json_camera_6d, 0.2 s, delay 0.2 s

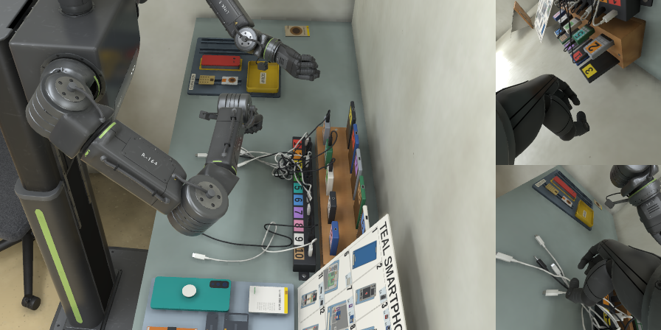R -12 -69 1511, 0 71 70, 30 -67 68, 10, tips 15 23 91, 14 56 92, 6 37 62, -8 34 55, -18 33 50. L 188 -253 1548, 98 1 19, -12 -70 70, 6, tips 14 -26 90, 15 -53 92, 5 -37 62, -9 -34 55, -18 -32 50. Base. Camera 1109, 0 -71 -71
{"right": {"position": [-0.012, -0.069, 1.511], "rotation": [-0.954, -0.214, 0.210, 0.300, -0.670, 0.679], "gripper": 0.010, "thumb": [0.015, 0.023, 0.091], "index": [0.014, 0.056, 0.092], "middle": [0.006, 0.037, 0.062], "ring": [-0.008, 0.034, 0.055], "little": [-0.018, 0.033, 0.050]}, "left": {"position": [0.188, -0.253, 1.548], "rotation": [-0.139, 0.711, 0.689, -0.124, -0.703, 0.701], "gripper": 0.006, "thumb": [0.014, -0.026, 0.090], "index": [0.015, -0.053, 0.092], "middle": [0.005, -0.037, 0.062], "ring": [-0.009, -0.034, 0.055], "little": [-0.018, -0.032, 0.050]}, "base": [0.000, 0.000, 0.000]}

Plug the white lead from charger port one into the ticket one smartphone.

{"right": {"position": [-0.015, -0.052, 1.525], "rotation": [-0.979, -0.083, 0.186, 0.201, -0.538, 0.819], "gripper": 0.009, "thumb": [0.015, 0.024, 0.091], "index": [0.014, 0.055, 0.092], "middle": [0.006, 0.037, 0.062], "ring": [-0.009, 0.034, 0.055], "little": [-0.018, 0.033, 0.050]}, "left": {"position": [0.188, -0.253, 1.548], "rotation": [-0.139, 0.712, 0.689, -0.124, -0.702, 0.701], "gripper": 0.006, "thumb": [0.014, -0.026, 0.090], "index": [0.015, -0.053, 0.091], "middle": [0.005, -0.037, 0.062], "ring": [-0.009, -0.034, 0.055], "little": [-0.018, -0.033, 0.049]}, "base": [0.000, 0.000, 0.000]}
